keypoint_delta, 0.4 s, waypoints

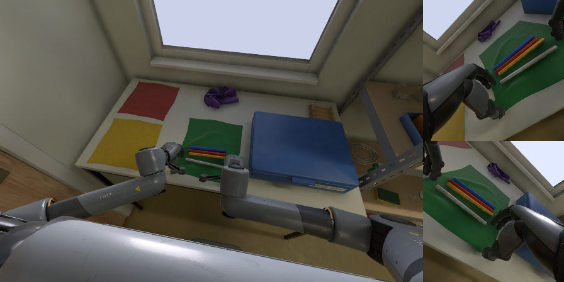R 64 649 287, -1 100 -1, 20 1 98, 58, tips 17 10 124, 27 84 125, 6 84 125, -16 84 121. L -138 650 334, 0 100 -3, -19 -3 -98, 57, tips 17 -10 124, 27 -83 125, 6 -84 125, -16 -84 121. Base. Head 10 56. Camera 1478, 0 83 56, 100 0 0

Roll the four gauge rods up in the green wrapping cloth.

R499510501501499494503501502t499499500i500500500m500501500r500500501 L500508500501500504499500496t500500500i500500500m500500500r500500500 B499500500 E498501
